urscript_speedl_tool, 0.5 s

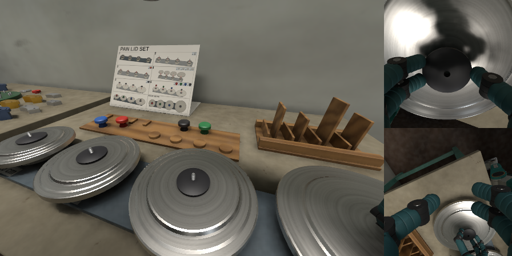R 470 -48 -46, 0 100 0, -64 0 -77, 33, tips 0 -17 145, 12 33 146, -12 33 146. L 239 150 70, 1 100 1, 99 -1 11, 46, tips 0 32 145, 12 -31 147, -12 -31 147. Base. Head 19 29. Camera 233, 0 49 87, 100 0 0

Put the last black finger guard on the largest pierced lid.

speedl(in_tool([0.000, 0.000, 0.000, 0.00, 0.00, 0.00]), a=5) # right
rq_move(188) # right
set_thumb([0.000, 0.000, 0.000]) # right
set_index([0.000, 0.000, 0.000]) # right
set_middle([0.000, 0.000, 0.000]) # right
speedl(in_tool([0.014, 0.000, 0.014, 0.00, 0.00, 0.00]), a=5) # left
rq_move(191) # left
set_thumb([0.000, 0.000, 0.000]) # left
set_index([0.000, 0.000, 0.000]) # left
set_middle([0.000, 0.000, 0.000]) # left
set_base([0.000, 0.000, 0.000])
set_head([0.00, 0.00])
